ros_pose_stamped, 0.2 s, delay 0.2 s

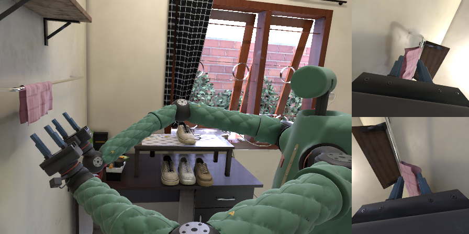R 1017 161 1253, 54 18 82, 78 25 -57, 36. L 959 341 1247, 55 17 82, -78 -25 57, 36. Base. Camera 466 980 1457, 14 -97 -19, -99 -15 6
right_pose: {position: {x: 1.0174, y: 0.1610, z: 1.2525}, orientation: {x: -0.243, y: 0.176, z: -0.561, w: 0.771}}
right_gripper: {position: 0.0357}
left_pose: {position: {x: 0.9591, y: 0.3405, z: 1.2468}, orientation: {x: 0.177, y: 0.242, z: 0.770, w: 0.563}}
left_gripper: {position: 0.0365}
base: {forward: 0.0000, left: 0.0000, turn_left: 0.000}

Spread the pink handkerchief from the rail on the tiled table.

right_pose: {position: {x: 1.0332, y: 0.1687, z: 1.2867}, orientation: {x: -0.243, y: 0.176, z: -0.561, w: 0.772}}
left_pose: {position: {x: 0.9770, y: 0.3382, z: 1.2749}, orientation: {x: 0.178, y: 0.241, z: 0.770, w: 0.563}}
base: {forward: -0.0002, left: 0.0002, turn_left: 0.001}
